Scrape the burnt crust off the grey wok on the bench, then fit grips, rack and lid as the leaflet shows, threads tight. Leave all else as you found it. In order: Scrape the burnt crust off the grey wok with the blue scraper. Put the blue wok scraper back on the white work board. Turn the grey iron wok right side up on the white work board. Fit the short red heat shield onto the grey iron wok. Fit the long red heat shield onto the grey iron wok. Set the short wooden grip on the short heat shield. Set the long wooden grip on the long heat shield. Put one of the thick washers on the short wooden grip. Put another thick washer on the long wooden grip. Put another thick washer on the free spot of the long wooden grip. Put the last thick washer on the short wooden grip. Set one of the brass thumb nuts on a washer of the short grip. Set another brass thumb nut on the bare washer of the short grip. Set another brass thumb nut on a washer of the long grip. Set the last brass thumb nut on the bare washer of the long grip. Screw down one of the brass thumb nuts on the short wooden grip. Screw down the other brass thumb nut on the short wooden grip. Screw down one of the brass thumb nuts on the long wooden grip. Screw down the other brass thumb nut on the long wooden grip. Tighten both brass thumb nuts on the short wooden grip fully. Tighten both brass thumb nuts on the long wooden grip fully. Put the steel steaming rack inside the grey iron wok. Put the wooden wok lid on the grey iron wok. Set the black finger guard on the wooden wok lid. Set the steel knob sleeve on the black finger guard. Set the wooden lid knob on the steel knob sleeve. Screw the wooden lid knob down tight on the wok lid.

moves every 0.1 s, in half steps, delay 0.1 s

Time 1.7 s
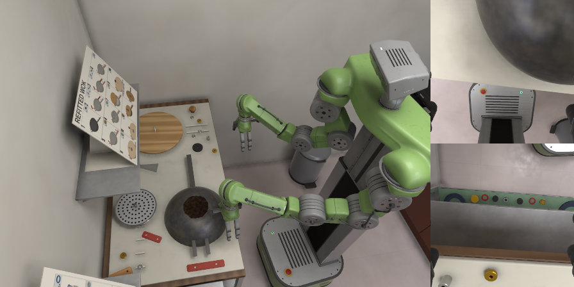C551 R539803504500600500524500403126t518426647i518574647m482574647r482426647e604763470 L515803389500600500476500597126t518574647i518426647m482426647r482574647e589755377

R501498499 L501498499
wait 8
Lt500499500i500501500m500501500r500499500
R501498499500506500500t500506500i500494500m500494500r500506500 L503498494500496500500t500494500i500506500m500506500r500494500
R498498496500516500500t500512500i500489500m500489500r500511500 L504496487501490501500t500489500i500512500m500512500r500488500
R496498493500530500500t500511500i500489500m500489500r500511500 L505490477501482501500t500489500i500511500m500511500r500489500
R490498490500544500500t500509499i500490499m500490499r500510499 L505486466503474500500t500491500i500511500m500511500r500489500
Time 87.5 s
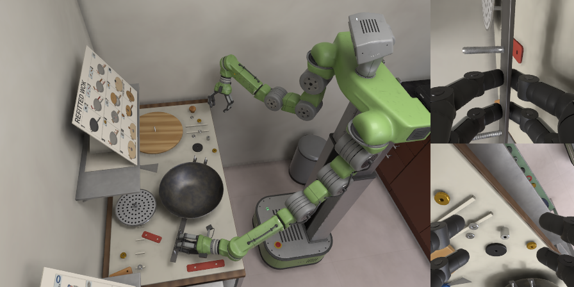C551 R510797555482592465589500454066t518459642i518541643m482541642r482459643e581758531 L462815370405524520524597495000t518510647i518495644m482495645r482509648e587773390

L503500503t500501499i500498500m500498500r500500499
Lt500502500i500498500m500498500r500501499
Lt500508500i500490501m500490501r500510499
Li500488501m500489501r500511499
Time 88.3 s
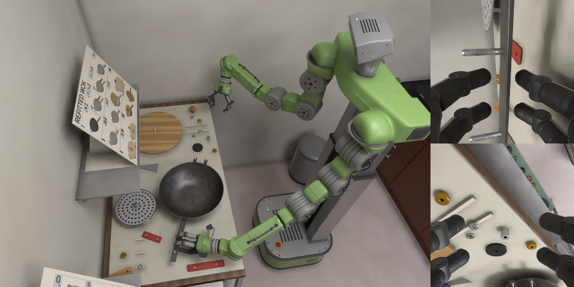C551 R510797555482592465589500454066t518459642i518541643m482541642r482459643e581758531 L462815371405525521524597494022t518519647i518481646m482481646r482520647e587773390

L507498498
L514496497
L525490494
L538482492e531502507
L544470492
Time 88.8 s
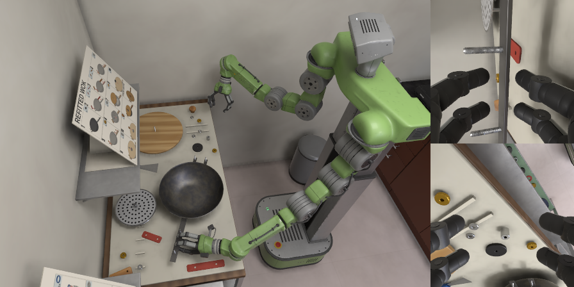C551 R510797555482592465589500454066t518459642i518541643m482541642r482459643e581758531 L465814370405525521524597494023t518519647i518480647m482480647r482520647e591774391

L541456492
L534456490
L525462494
L514476497
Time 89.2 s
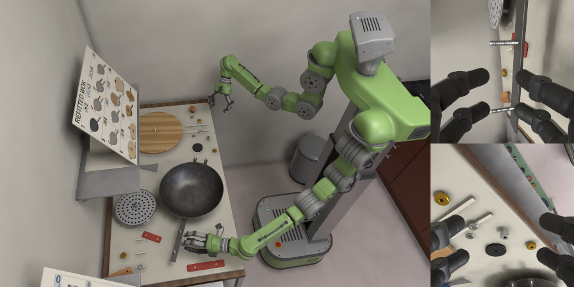C551 R511797555482592465589500454066t518459642i518541643m482541642r482459643e581758531 L472807369405525521524597494023t518519647i518480647m482480647r482520647e597774393

hold
hold
hold
hold
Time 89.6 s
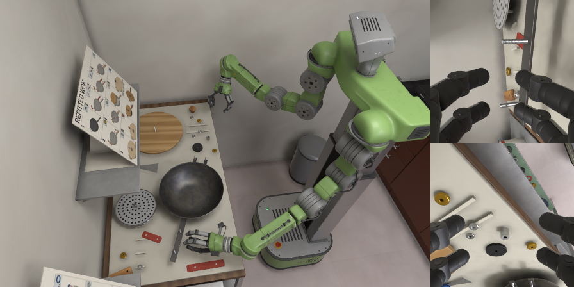C551 R510797555482592465589500454066t518459642i518541643m482541642r482459643e581758531 L474804368405525521524597494023t518519647i518480647m482480647r482520647e599774394

Lt501501500m500499500
Lt501508502i500492502m500492502r500508502
Lt500526505i500475505m500475505r500525505
Lt500543502i500458502m500458502r500542502
Lt500540498i500456497m500456497r500544497
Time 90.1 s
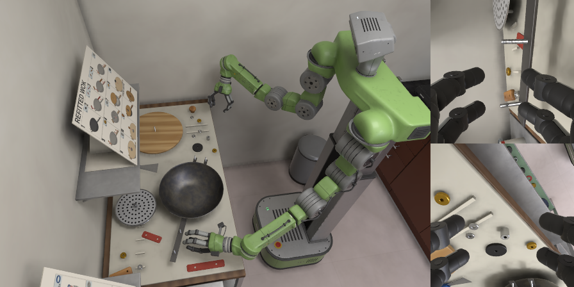C551 R511797555482592465589500454066t518459642i518541643m482541642r482459643e581758531 L474804368405525521524597494044t519530650i518471650m482471650r482529650e599774394

Lt500525496i500470495m500470495r500530495
Lt500514496
hold
Lt500504499
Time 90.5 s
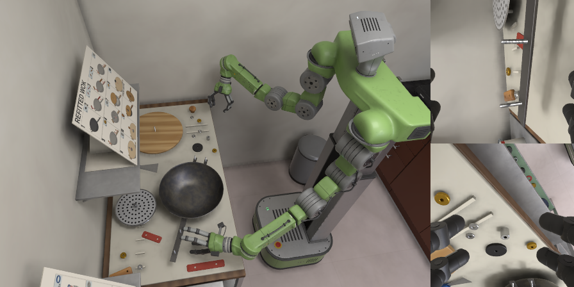C551 R510797555482592465589500454066t518459642i518541643m482541642r482459643e581758531 L474804368405525521524597494126t519573647i518427647m482427647r482573647e599774394

Lt499500500
R504498498 L504498498t500492501i500503500m500503500r500497500
R508500494 L507496496500500497500t500486500i500508500m500508500r500491500
R515502490 L512494493497502494500i500511500m500511500r500488500
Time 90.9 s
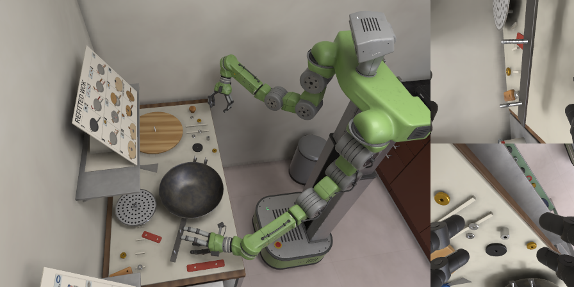C551 R511797555482592465589500454066t518459642i518541643m482541642r482459643e581758531 L474804368405525521524597494126t518572647i518427647m482427647r482573647e599774394

R528506482 L519490485493504490500t500492499i500511499m500511499r500489499
R536508476 L529486478488506486500t500494500i500510500m500510500r500489500
R540510472 L537482472484508482500t500495500i500511500m500511500r500489500
R537510475 L541482468482508478500t500495500i500512500m500512500r500488500
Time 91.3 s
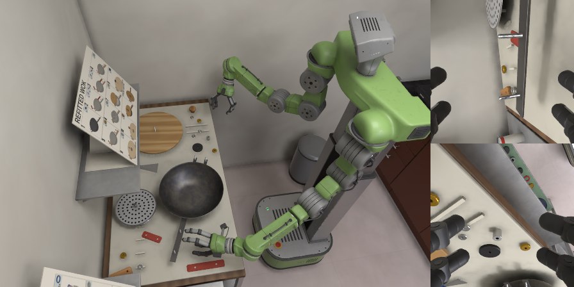C551 R515798552482592465589500454066t518459642i518541643m482541642r482459643e586759527 L477803366408532522530595489101t518558646i518442647m482442647r482558647e600772393

R530508479 L543482466482508475500t500494500i500511500m500511500r500489498
R518504487 L543480466484508476500t500493500i500511494m500511494r500488493
R508502494 L541480468482510478500t500492500i500512489m500512489r500487487
R504500498 L541480468481510477500t500492498i500512485m500513485r500488486
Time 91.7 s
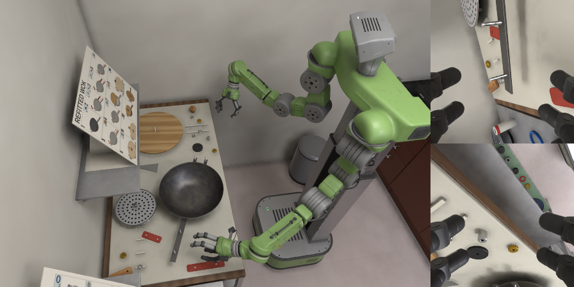C551 R521800547482592465589500454066t518459642i518541643m482541642r482459643e591761523 L486800359415549522544587476079t518551647i518456646m482456645r482542644e601769392

L541480468481508477500t500491494i500510489m500510489r500491491
L543482469482508475500t500491490i500504494m500503494r500497496
L543482469484510476500t500490487i500503498m500502498r500498499
L543480466484510476500t500490492
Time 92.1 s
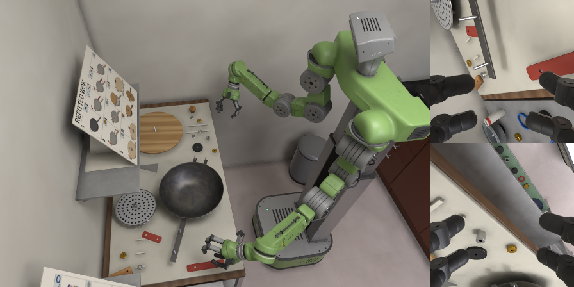C551 R521800547482592465589500454066t518459642i518541643m482541642r482459643e591761523 L496796352428566519556573461051t518537638i518470630m482470630r482529631e600763389

L541480468481508477500t500492501i500509497m500510497r500491497
L541480468481508477500t500505505i500501500m500501500r500499500
L543480469481508477500t500502499m500499501r500502501
L543480469484510476500t500497494i500503500m500503500r500497499
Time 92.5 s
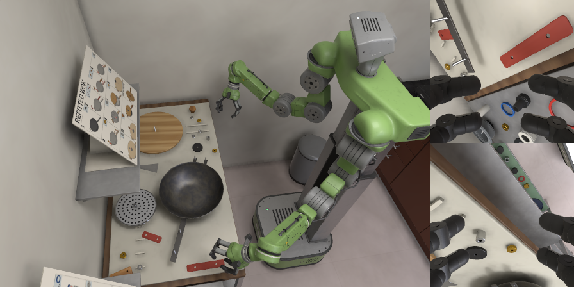C551 R521800547482592465589500454066t518459642i518541643m482541642r482459643e591761523 L504793346439578514563559450040t518531637i518475629m482475629r482525629e599760387

L543482469482510475500t500489492i500512495m500512495r500488495
L541482468481508477500t500501498i500499500m500499500r500501500
L540482469481508477500t500501500i500494502m500494502r500507502
L542482470484508476500
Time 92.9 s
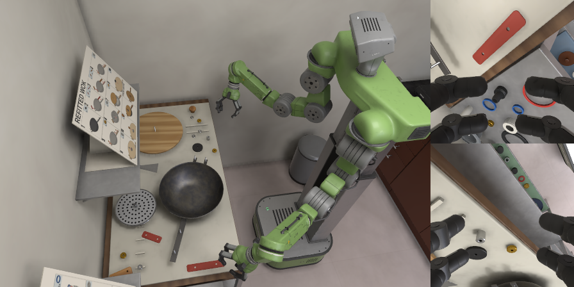C551 R521800547482592465589500454066t518459642i518541643m482541642r482459643e591761523 L513790339453588507568541440030t518526630i518480627m482480627r482520628e597755384

L543482469484508476500
L543482469481508477500
L543482469481510477500
L540482472482510478500
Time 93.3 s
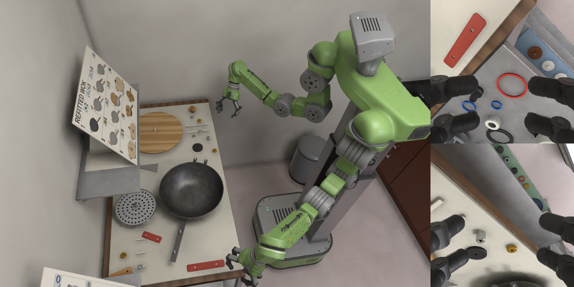C551 R521800547482592465589500454066t518459642i518541643m482541642r482459643e591761523 L523786332470595497570519431040t518528631i518472630m482472630r482529630e595751383

L536486473484508479500m500499500
L529488478487506482500
L522490485491504486500
L514494491494502492500
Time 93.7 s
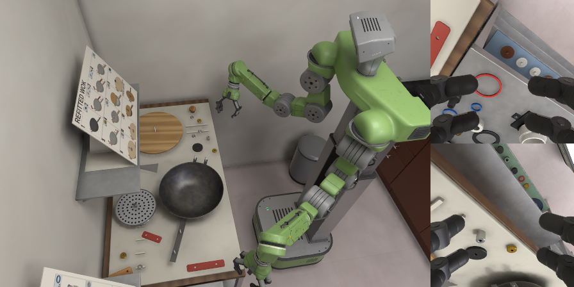C551 R521800547482592465589500454066t518459642i518541643m482541642r482459643e591761523 L529784327482598489567504426040t518528631i518472630m482472630r482529630e594749382

L508496497
hold
hold
hold
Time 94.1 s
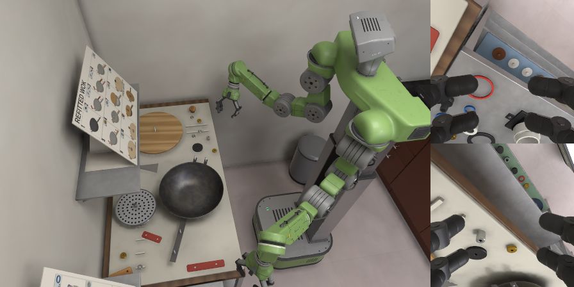C551 R521800547482592465589500454066t518459642i518541643m482541642r482459643e591761523 L531783325485598487567500426040t518528631i518472630m482471630r482529630e594749382

hold
hold
L501500501
hold
L501500501
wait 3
B503501496
B509504484
